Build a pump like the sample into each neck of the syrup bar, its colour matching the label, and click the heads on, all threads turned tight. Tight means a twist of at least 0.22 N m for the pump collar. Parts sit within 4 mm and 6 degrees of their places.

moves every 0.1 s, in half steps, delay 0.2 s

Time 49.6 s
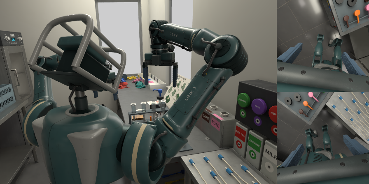C516 R519543427500600499588499453110e552509364 L454566463499600500588501452110e381523469

hold
R500496500 L500496500
R500486500e500486500 L500486500e500486500
R500474500e500472500 L500474500e500472500
R500464500e500462500 L500462500e500462500
R500454500e498458501 L500454500e500458500
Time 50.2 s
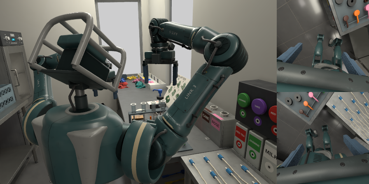C516 R519541428500600499588499453110e552508364 L454563463499600500588501452110e381522469

R500450500e498456501 L500450500e502456499
R499452498e498458501 L500452500e502456499
R500458500e500460500 L500458500e500460500
R500458500e500460500 L500460500e500460500
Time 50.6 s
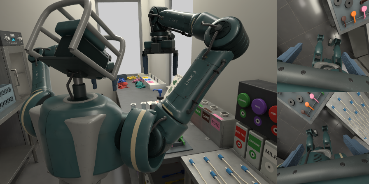C516 R519531427500600499588499453110e552499364 L454553463499600500588501453110e382513469

R500462500e500460500 L500462500e500460500
R500464500e500462500 L500464500e500460500
R500462500e500460500 L500462500e500460500
R500460500e500460500 L500462500e500460500
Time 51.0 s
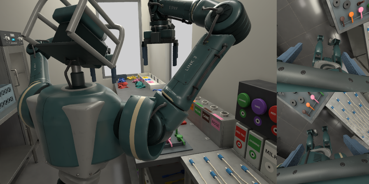C516 R519522427500600499588499453110e551490364 L454544463499600500588501453110e382504469

R500460500e500460500 L500460500e500462500
R500460500e500460500 L500460500e500460500
R500462500e501460502 L500460500e500460500
R500462500e501460502 L500462500e500460500
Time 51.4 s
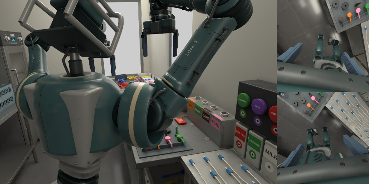C516 R519513427500600499588499453110e551481364 L454535463499600500588501452110e382495469

R500468500e502460499 L500468500e499462503
R500482500e504470499 L500482500e499472503
hold
hold
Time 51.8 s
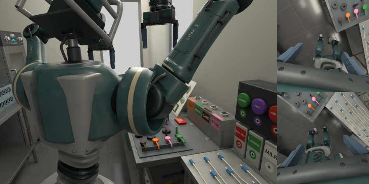C516 R519505427500600499588499453110e552473364 L454528463499600500588501452110e382486469

hold
hold
hold
R500498500
B501501501
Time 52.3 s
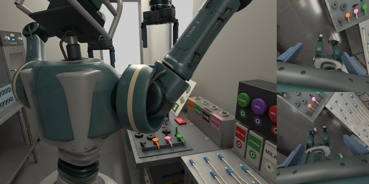C516 R519505427500600499588499453110e552471364 L454527463499600500588501452110e381485469

B502502502
B502503503
B503504504
B504505505
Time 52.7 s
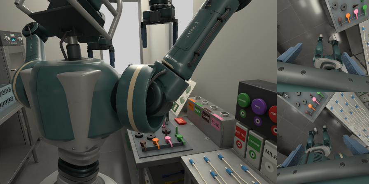C516 R518505428500600499588499453110e552471365 L454527464499600500588501453110e381485469

B505506506
B505507506
B506508507
B506508508
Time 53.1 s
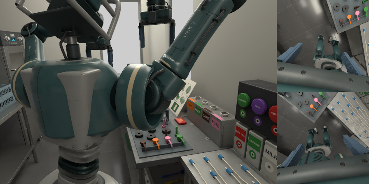C516 R516505432500600499589499455110e551471369 L451527466499600500589501454110e378485471

B506508508
B506508507
B506508507
B506507507
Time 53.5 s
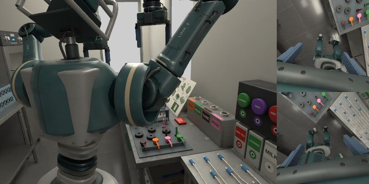C516 R513505438500600499590499457110e549471375 L447527470499600500590501456110e374485473

B505507507
B505506506
B504505505
B503504504
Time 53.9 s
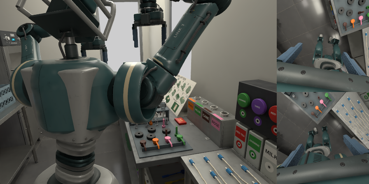C516 R510505443500600499591499459110e547471381 L443527474499600500591501458110e371485475

B502503503
B502502502
hold
hold
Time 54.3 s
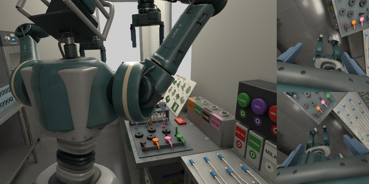C516 R508505445500600499592499460110e546471385 L441527476499600500591501459110e368485476

hold
hold
hold
hold
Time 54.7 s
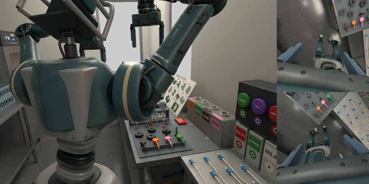C516 R508505446500600499592499460110e546471385 L441527476499600500591501459110e368485477

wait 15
B500501501
B500506503
B499513507
B499520511
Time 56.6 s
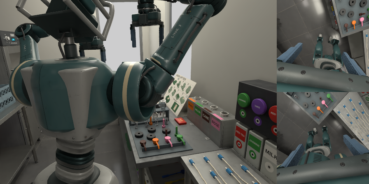C516 R508505446500600499592499460110e546471385 L441527476499600500591501460110e368485477

B498525515
B498529517
B498532519
B498533519
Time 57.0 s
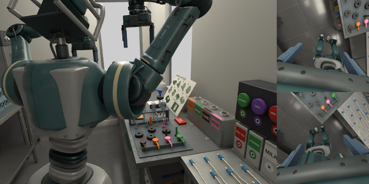C516 R497505452500600499593499463110e539471391 L429527479499600500593501463110e358485477

B498532519
B498529517
B498525514
B499520511
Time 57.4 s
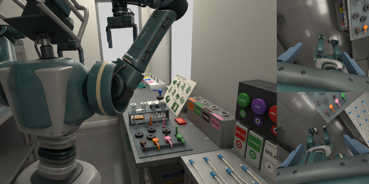C516 R479505460501600499595499469110e525471402 L410527483500600500595500468110e339485477

B500513508
B500506504
B505503505
B516506512
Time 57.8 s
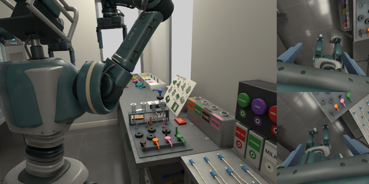C516 R469505463501600499596499472110e516471408 L399527485500600500596500471110e327485476

B531512523
B543517532
B551521539
B552522540
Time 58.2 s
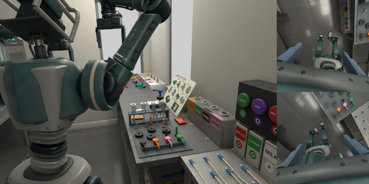C516 R466505475500600500597500477110e514471419 L395527493499600500597501476110e324484480

B548520537
B540516531
B529511522
B515506512
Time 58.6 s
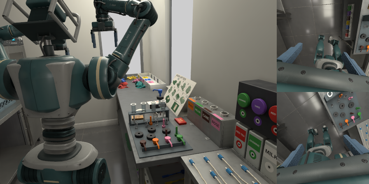C516 R453505506501600499599499488110e508471455 L380528515500600500599500488110e311485493

hold
hold
hold
hold
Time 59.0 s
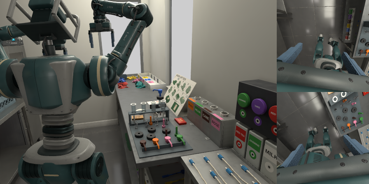C516 R449505513501600499600499491110e504471468 L376527520500600500600500491110e306485497

hold
hold
hold
R500522500491506510500
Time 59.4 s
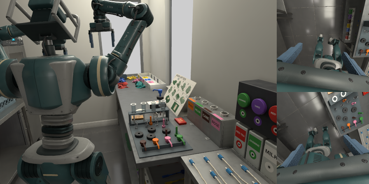C516 R449505513501600499600499491110e505471467 L376527520499600500600501491110e307485497

R492544503480514522500
R466550500470530541500
R437544496461544557500e537540520
R425522498456552561500e533538515
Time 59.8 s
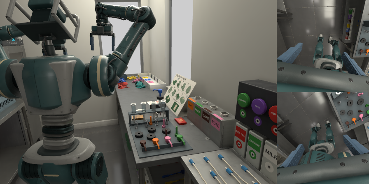C516 R448511513488599490598510483110e508474469 L376527520499600500600501491110e307485497

R420498504452556560500e532538512
R424478513449558557500e528536511
R434464524445560554500e526532507
R446454537440562552500e525530504
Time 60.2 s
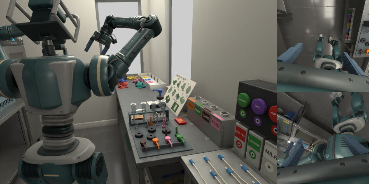C516 R431514512440576474571535439110e515482473 L376527520499600500600501491110e307485497

R456448548437560549500e522528502
R471452555437556543500e518526502
R484456561436552541500e517524500
R497464567437550538500e515522501
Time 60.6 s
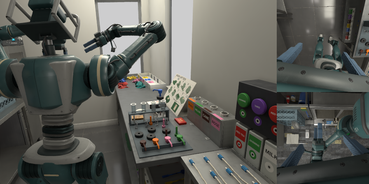C516 R420505521409537483524516404110e520489475 L376527520499600500600501491110e307484497

R509474576437548536500e515520499
R519484585430550536500
R530496591428550535500
R541512594426552536500
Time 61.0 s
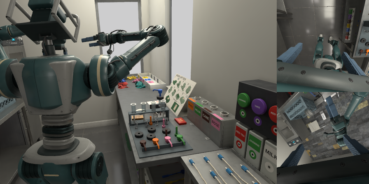C516 R420498537401508510488468406110e523493475 L376527520499600500600501491110e307484497

R551526592430552535500
R560544587431550532500e511516496
R566556580434550529500e509514497
R574568573434554529500e515530499
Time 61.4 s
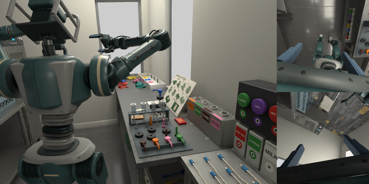C516 R429501557411498546474419447110e526498475 L376527520499600500600501491110e307485497

R583584568433556531500e520550503
R591594556433558533500e525566504
R594602542435560532500e522562501
R592600524438560534500
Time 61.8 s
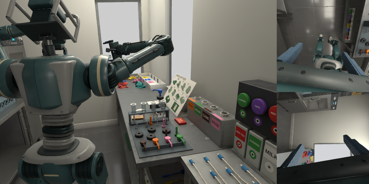C516 R446518573436513576485401504110e529505474 L376527520499600500600501491110e307485497

R586600507440560533500
R581604487440560533500
R577610472438560534500
R566608459440558533500
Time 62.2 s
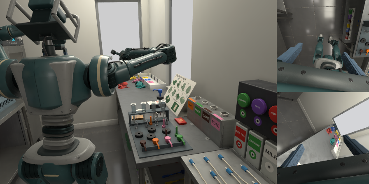C516 R465541577467540585522416549110e533516474 L376527520499600500600501491110e307485497

R556606443441558530500e504506494
R549600424439560527500e504500492
R546600404434562524500e504502492
R537594386431562521500e504504492
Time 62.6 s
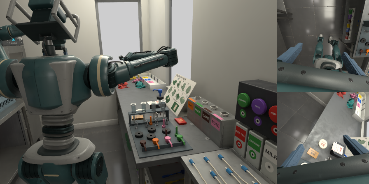C516 R479564566489572569565453560110e535519472 L376527520499600500600501491110e307485497

R528582379432560517500
R519560384438554510500
R511540396445544507500
R505524421459530505500
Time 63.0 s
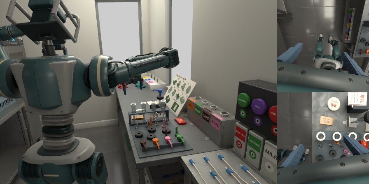C516 R487583541500596527593490537110e536520470 L376527520499600500600501491110e307485497

R503512450475518501500
R500506477487510500500
hold
R500500500
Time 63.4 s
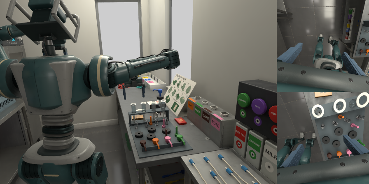C516 R488588526500600501598500518110e536521469 L376527520499600500600501491110e307485497

hold
R500502500500498500460
R499522503500498500460
R500546506500500500460e495504515
R503578508500500500460e494510519
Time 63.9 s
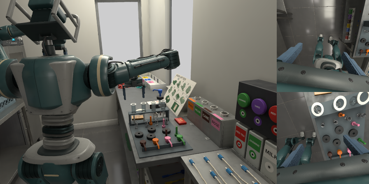C516 R488588526500600500598500517105e536522469 L376527520499600500600501491110e307485497

R503600509500500500460
R501608508500500500460
R502602510502500499462
R502580506
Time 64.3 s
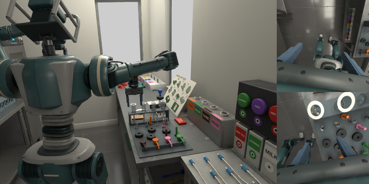C516 R489604527500600500598500518069e535525474 L376527520499600500600501491110e307485497

R501556502
R500528500
hold
hold
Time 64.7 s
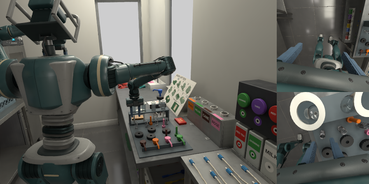C516 R489622528500600500598500517033e532531479 L376527520499600500600501491110e307485497

hold
hold
R498514501
R498528501
R500536500
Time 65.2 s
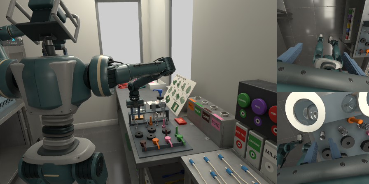C516 R489623528500600500598500517031e532531480 L376527520499600500600501491110e307485497

R500536500
R500532500
R500524500
R500514500
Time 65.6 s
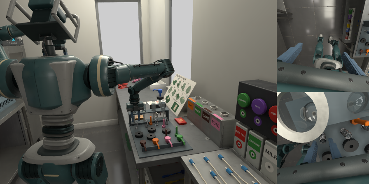C516 R488630528500600500598500518031e531534482 L376527520499600500600501491110e307485497

hold
R500500500
hold
R500500500500500500486
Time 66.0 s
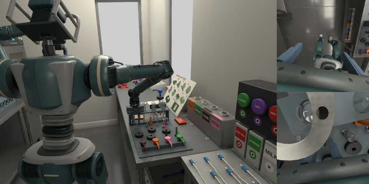C516 R488634528500600500598500517031e530536483 L376527520499600500600501491110e307485497

hold
hold
hold
R500496500
R500480500
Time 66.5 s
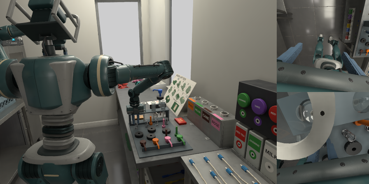C516 R488634528500600500598500517020e530536483 L376527520499600500600501491110e307485497

R499458503
R498430507
R497408514
R496398518e503460490
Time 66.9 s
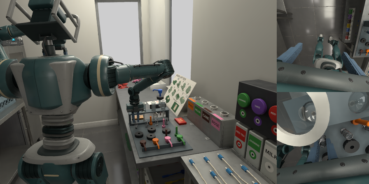C516 R488629528500600500598500518019e531534481 L376527520499600500600501491110e307485497

R496394523e499458496
R496398523e499464496
R495406521e497472499
R496430518e496474501
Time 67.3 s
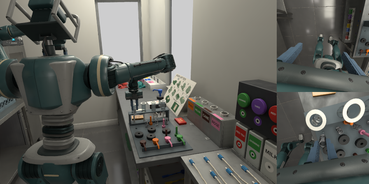C516 R488607532500600501598500517019e533526478 L376527520499600500600501491110e307485497

R496454518
R494478530
R493494545
R494502547
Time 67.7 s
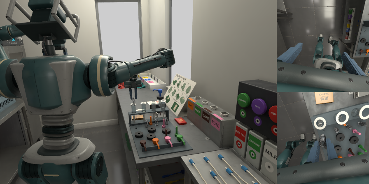C516 R487591537500600500598500518019e532521479 L376527520499600500600501491110e307485497

R494502541
R494502524
R498502507
hold
